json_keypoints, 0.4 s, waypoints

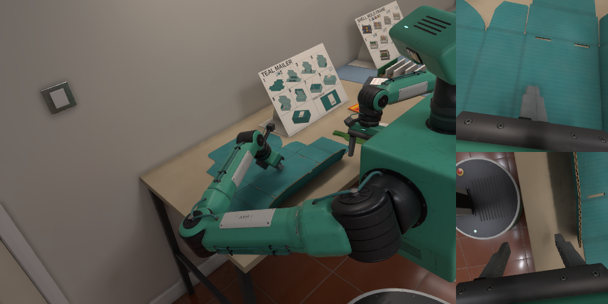R 362 -203 834, 0 21 -98, 100 1 0, 75. L 583 -25 798, 0 -58 -82, -100 1 -1, 0. Base. Camera -179 680 1543, 71 -46 -53, -62 -77 -17
{"right": {"points": [361.8, -228.6, 951.0, 314.9, -203.5, 833.5, 409.5, -202.8, 833.9]}, "left": {"points": [582.9, 44.0, 896.2, 573.1, -25.3, 798.2, 593.1, -25.4, 798.3]}, "base": [0.0, 0.0, 0.000]}

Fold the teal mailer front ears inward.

{"right": {"points": [383.6, -229.0, 951.5, 336.6, -204.1, 834.0, 431.1, -203.5, 834.3]}, "left": {"points": [582.1, 42.7, 887.6, 571.0, -25.7, 789.1, 591.0, -25.9, 789.0]}, "base": [0.0, 0.0, -0.001]}
